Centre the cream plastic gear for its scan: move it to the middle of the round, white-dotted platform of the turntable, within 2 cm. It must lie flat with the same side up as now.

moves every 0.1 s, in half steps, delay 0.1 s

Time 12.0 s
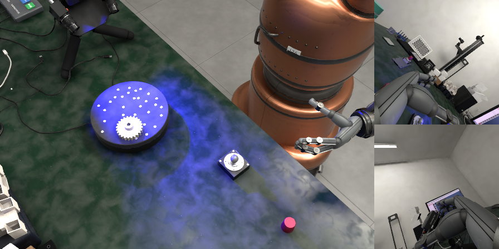C556 R481646502459491409419458541081t513490603i518589604m503590605r489590602e514603576 L562668366408482534536485592081t513510603i518411604m503411605r489410602e643607391

hold
Lm500501500
Li498500500m500516499r500509501
Li496500500m500537488r500536496
Li496500500m501547468r502553473
Li497500500m502535463r502543457
Lm501515474r502520463
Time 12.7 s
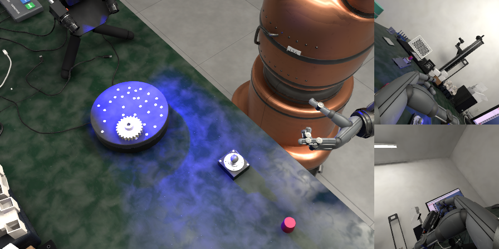C556 R481646502459491409419458541081t513490603i518589604m503590605r489590602e514603576 L562668366408482534536485592065t513510603i514411604m504456584r490457587e643607391

Lm501504489
Lm500501495r500501494
Lm500500496r500500496
Lr500499496e516508501
Le544520502
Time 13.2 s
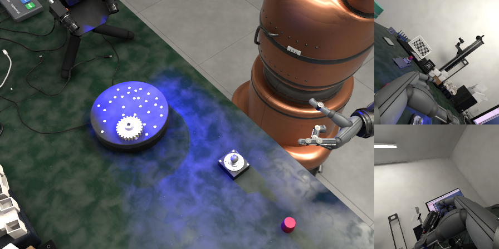C556 R481646502459491409419458541081t513490603i518589604m503590605r489590602e514603576 L562668366408482534536485592061t513511603i513411604m505464563r491467557e643607391

L502500502e560532503
L502500502e564538505
Le564542509
Le561550511
L500500500e559556513
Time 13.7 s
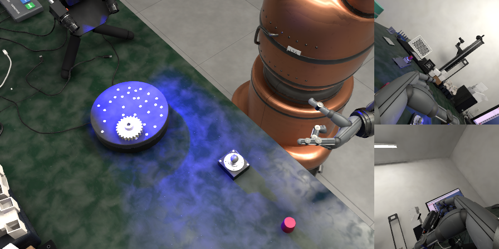C556 R481647502459491409419458541081t513490603i518589604m503590605r489590602e514604576 L562668366407482533536486592061t513511603i513411604m505463563r491466555e657616392

L500500500500502500500e559562517
Le551568519
L500500500e551566523
L500500502e541572524
Le539578528
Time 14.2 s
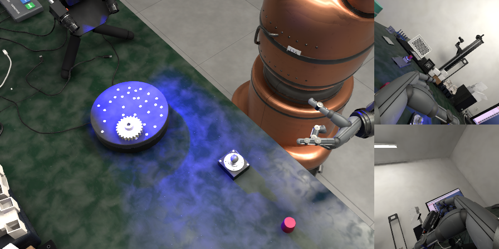C556 R481646502459491409419458541081t513490603i518589604m503590605r489590602e514603576 L562668366408482534537486592061t513511603i513411604m505463563r491466555e672633397

Le531574528
Le523568527
Le515562525
Le509556523
Le507548520
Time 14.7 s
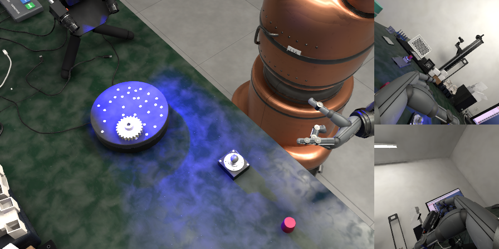C556 R481646502459491409419458541081t513490603i518589604m503590605r489590602e514603576 L562668366408482534536486592061t513511603i513411604m505463563r491466555e679652404

Le503538516
Le501532514
Le499528512
Le501524512
Le499522510
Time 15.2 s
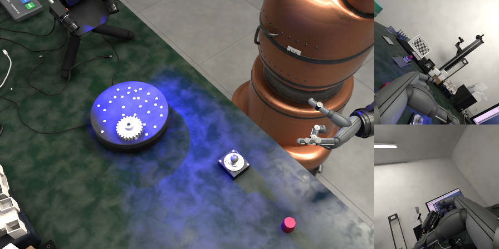C556 R481646502459491409419458541081t513490603i518589604m503590605r489590602e514603576 L562668366408482534536485592061t513511603i513411604m505463563r491466555e680663408

L500498500e500518508
Le500516508
L490502503498500496500t500490501i500510501
L470506508496498492500t500488501i500511501
L443510515493498488500t500486501i500514501
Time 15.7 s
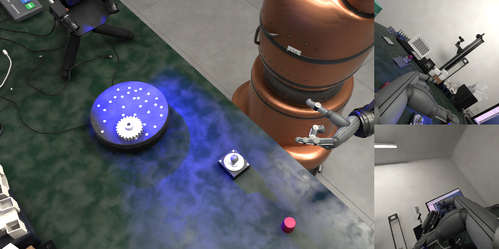C556 R481646502459491409419458541081t513490603i518589604m503590605r489590602e514603576 L560669366407484534536485592052t513505604i513418605m505463563r491466555e679667410

L419514520491498483500t500495501i500505501m500500499
L407518523489496479500t500484500i500516500m500500498r500500498
L403520525489496477500t500497500i500503500m501500500r501500500e426508458
L403520525489496477500t501485499i501514499m500500499r500500499e420500458
L403520525487496477500t500504499i500495499m500500501r500500501e414496459
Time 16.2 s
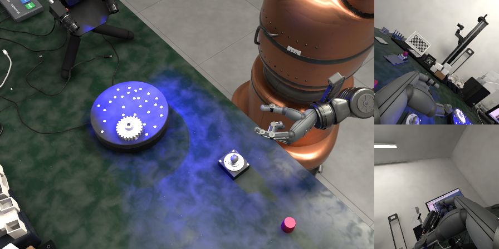C556 R481647502459491409419458541081t513490603i518589604m503590605r489590602e514604575 L537674372405503532531488594030t513490605i513432606m505463562r492466554e665671402

L403520525487496477500
L403522525489494477500i499492500
L403522525489494479500
L403522525489496479500t500501500
L401522523489496477500
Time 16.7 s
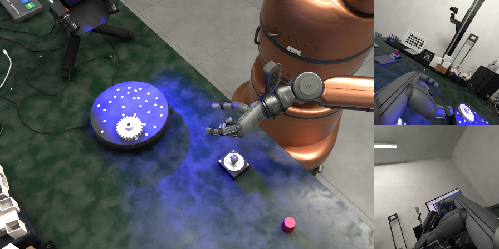C556 R481646502459491409419458541081t513490603i518589604m503590605r489590602e514604575 L510681378407526527526492596035t513493604i512428605m505463562r492466555e639669392

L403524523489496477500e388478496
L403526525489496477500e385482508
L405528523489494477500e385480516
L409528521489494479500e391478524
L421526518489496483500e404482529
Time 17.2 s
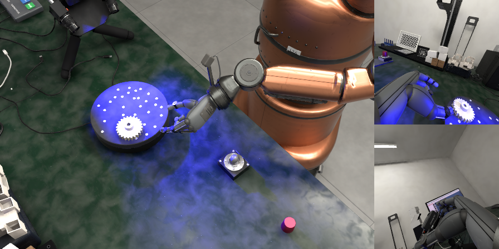C556 R481647502459491409419458541081t513490603i518589604m503590605r489590602e514604576 L484690384414547520521497598035t513493604i512428605m505463562r492466555e609663392

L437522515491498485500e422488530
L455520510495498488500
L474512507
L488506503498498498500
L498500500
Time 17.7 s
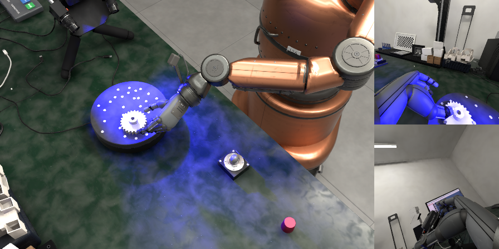C556 R481647502459491409419458541081t513490603i518589604m503590605r489590602e514604576 L471696387419557516519500598035t513493604i512428605m505463562r492466555e590660399

L502498500500500500500
hold
L502500508t500494500i500504500
L501502524500502500500
L500506542500504498500i500505500
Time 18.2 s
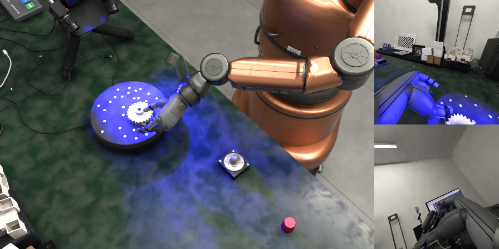C556 R481646502459491409419458541081t513490603i518589604m503590605r489590602e514604576 L471696389419557516519500598032t513491604i512430605m505463562r492466555e590660399

L501510552500504498500t500496500i500505500
L497516552500504498500t500493499i501508499m500500499
L490526545500504498500t500498500i500502500m500501500
L484530533500504498500t500491499i501510499m500500499r500500499
L483530517500504500500t500502500i500498500m500500501r500500501
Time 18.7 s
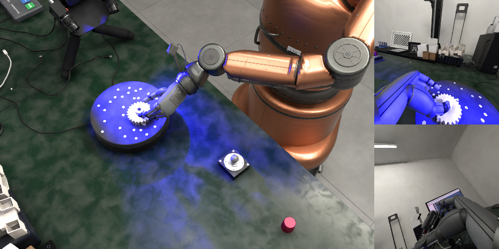C556 R481647502459491409419458541081t513490603i518589604m503590605r489590602e514604576 L470701401421559519523500597021t513484604i513437605m505464562r492466555e587663402

L485524509e487518517
L490518501t500504501r500500501e491516514
L494510502
hold
L500500500
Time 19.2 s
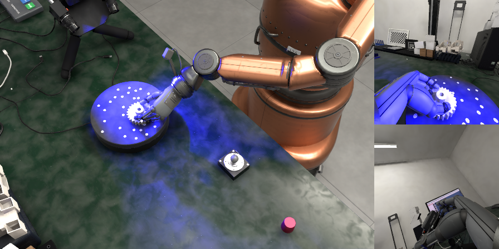C556 R481647502459491409419458541081t513490603i518589604m503590605r489590602e514604576 L467706403421558520524500597023t513485605i513436605m505464563r492466556e584666405

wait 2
Lt500493500i500504500
hold
Lt500494500i500504500
Lt500495500i500504500
Lt500495500i500504500
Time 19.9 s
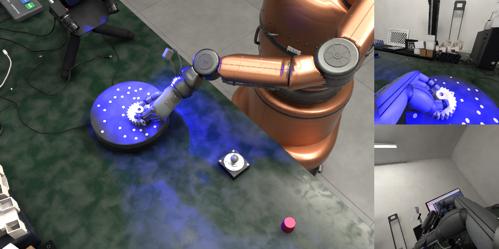C556 R481647502459491409419458541081t513490603i518589604m503590605r489590602e514604576 L467706403421558520524500597015t513479605i513440605m505464563r492466556e584666406

Li500504500
Li500504500
Lt500496498i500503499m500500499r500500499
Lt501490497i501508498m500500498r500500498
Lt501485495i502513496m500500497r500500497
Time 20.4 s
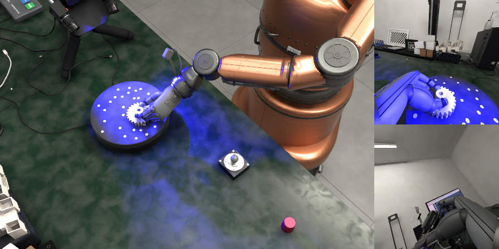C556 R481647502459491409419458541081t513490603i518589604m503590605r489590602e514604576 L467706403421558520524500597010t513475604i513443605m505464562r492466555e584666406

L500496500m500500497
L500486500t501487496m500500497r500500498
L498478502m500500497r500500498
L496474504r500500498
L496478504m500500497r500500498
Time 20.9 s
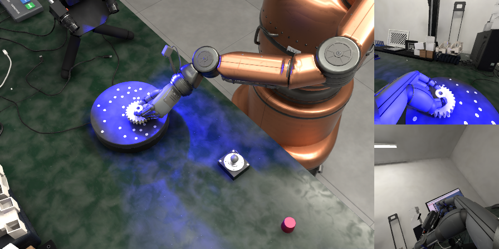C556 R481646502459491409419458541081t513490603i518589604m503590605r489590602e514604576 L466703403421558520524500597008t512474604i513443605m505463558r492466552e584665405

hold
L500496500t502488496m500500498r500500498
Lm500500498r500499498
hold
L494498502500502500500
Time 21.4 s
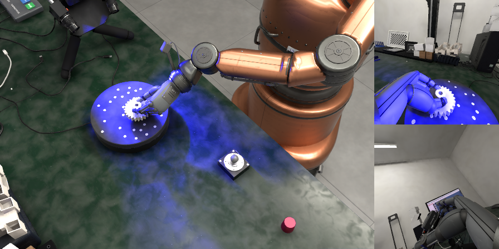C556 R481647502459491409419458541081t513490603i518589604m503590605r489590602e514604576 L466701404421558520524500597008t512474604i513443605m505463554r492466549e583663405

L484496507m500499499r500499499
L475500513500502500500
L471512514500502500500
L475520511500504500500
L488520507
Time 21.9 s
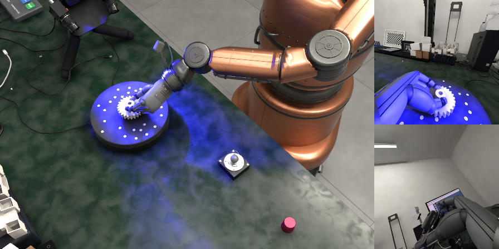C556 R481647502459491409419458541081t513490603i518589604m503590605r489590602e514604576 L460702406422559522526500596009t513474604i513443605m505462553r492464548e579662408

L496516504
L500512500
L500506500
L500502500
hold
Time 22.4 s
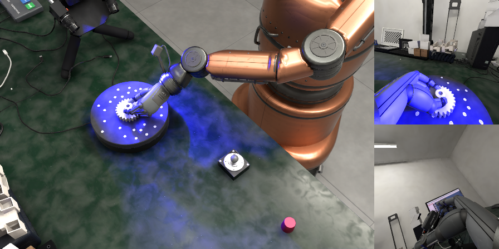C556 R481647502459491409419458541081t513490603i518589604m503590605r489590602e514604576 L459706407422559522527500596009t513474604i513443605m505462553r492464548e577664410

hold
Lt502490497i501511497r500499499
L500496500t501496499i500504499r500500499
Lt500501500i500499500r500501500
Lt499503500i500497500r500501501
